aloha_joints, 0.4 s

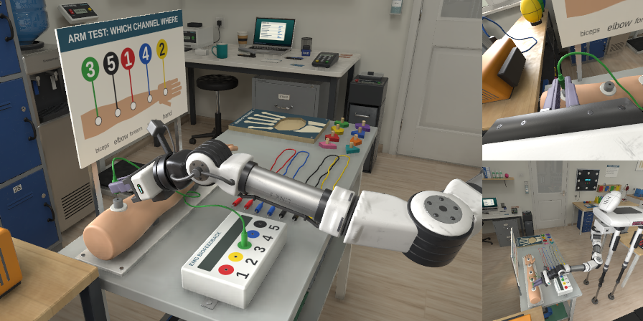R joints -73 80 75 68 105 34 -1, 931 434 151, 91 12 -40, 13 -99 1, 11. Torso joints 558. Base. Camera 349 920 540, 48 -77 -42, -85 -53 0
[-1.266, 1.402, 1.309, 1.186, 1.831, 0.587, -0.012, 0.10, 0.558, 0.000, 0.000, 0.000]

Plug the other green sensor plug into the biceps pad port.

[-1.265, 1.372, 1.323, 1.180, 1.843, 0.561, -0.001, 0.00, 0.558, 0.000, 0.000, 0.000]
